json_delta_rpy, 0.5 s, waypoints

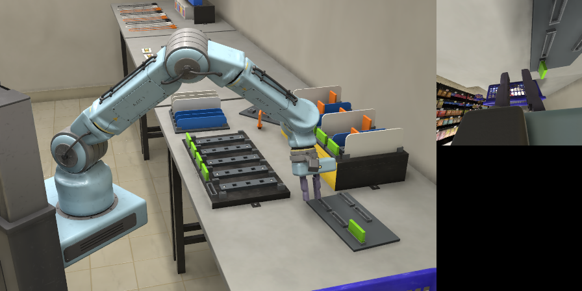R 376 -503 86, -20 -33 -92, 87 -50 -1, 20. Base. Camera -619 -1114 765, 67 61 -42, 67 -74 -1

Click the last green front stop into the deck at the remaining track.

{"arm": {"position": {"x": 11.4, "y": -124.9, "z": -11.4}, "rotation": {"roll": 2.0, "pitch": -1.7, "yaw": 1.3}}}
